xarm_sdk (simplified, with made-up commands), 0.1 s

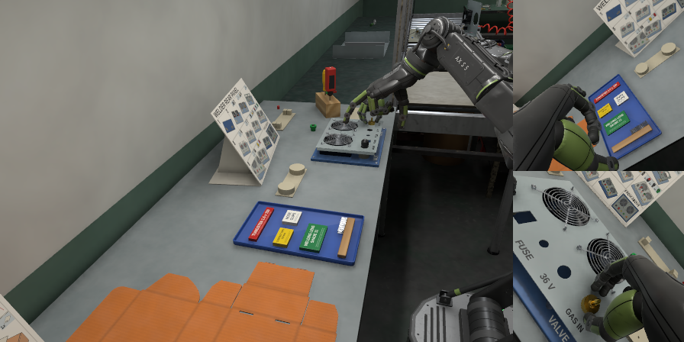R 496 -414 70, 2 1 -100, 91 41 3, 31, tips 16 25 124, 23 71 125, 6 71 125, -10 40 65, -21 39 59. L 404 265 329, -1 -1 -100, -100 1 1, 61, tips 14 -6 125, 19 -31 88, 4 -132 119, -9 -33 67, -19 -34 62. Base. Camera 338 1193 690, 35 -81 -47, -93 -36 -7
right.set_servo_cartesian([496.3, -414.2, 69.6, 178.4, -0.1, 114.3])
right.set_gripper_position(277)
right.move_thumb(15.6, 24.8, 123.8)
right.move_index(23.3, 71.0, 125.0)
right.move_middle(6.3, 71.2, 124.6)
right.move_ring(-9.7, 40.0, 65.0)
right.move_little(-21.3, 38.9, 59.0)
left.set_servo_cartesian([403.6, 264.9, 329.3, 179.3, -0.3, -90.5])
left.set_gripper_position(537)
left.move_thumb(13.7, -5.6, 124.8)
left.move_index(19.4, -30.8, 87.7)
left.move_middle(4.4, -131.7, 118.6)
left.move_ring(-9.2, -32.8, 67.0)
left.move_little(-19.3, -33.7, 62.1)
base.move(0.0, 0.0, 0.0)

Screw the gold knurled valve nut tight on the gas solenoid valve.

right.set_servo_cartesian([492.4, -409.5, 69.3, 178.4, -0.2, 114.3])
right.set_gripper_position(321)
right.move_thumb(15.0, 21.0, 124.4)
right.move_index(23.6, 73.4, 125.2)
right.move_middle(6.3, 71.7, 125.5)
right.move_ring(-9.7, 40.5, 66.2)
right.move_little(-21.3, 39.3, 59.3)
left.set_servo_cartesian([403.4, 264.9, 329.3, 179.3, -0.3, -90.5])
left.set_gripper_position(539)
left.move_thumb(13.8, -5.3, 124.8)
left.move_index(19.4, -30.8, 87.6)
left.move_ring(-9.7, -32.6, 67.1)
left.move_little(-18.4, -33.8, 62.1)
base.move(-0.1, 0.0, 0.0)
